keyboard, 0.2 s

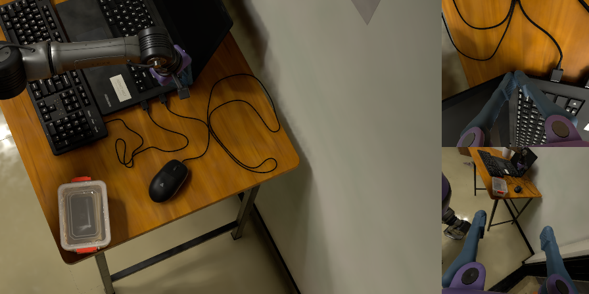R -170 1325 21, 23 42 88, 97 -17 -17, 100. L 37 1565 829, 33 94 12, -70 33 -63, 0. Camera 2349, 7 92 39, 100 -8 0

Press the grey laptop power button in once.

L> f4
